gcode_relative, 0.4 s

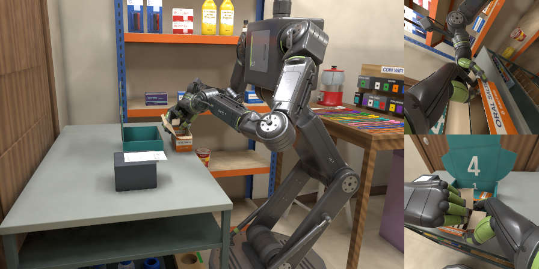R 380 -95 63, -1 67 -74, 100 0 -1, 54, tips 15 12 124, 23 81 126, 6 81 125, -10 43 56, -22 41 51. L 374 -75 83, 41 -37 -83, 6 92 -38, 0, tips 15 -36 124, 16 -56 125, 7 -43 75, -10 -40 66, -21 -39 60. Base. Camera 593 1127 372, -24 -94 -26, -97 24 2

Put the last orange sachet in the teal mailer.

T1 G91 G1 X0.0 Y0.0 Z0.0 A0.0 B0.0 C0.0 S39.4
T2 G91 G1 X0.1 Y-1.6 Z-10.3
T2 M100 (index) 0.4 -1.4 0.3
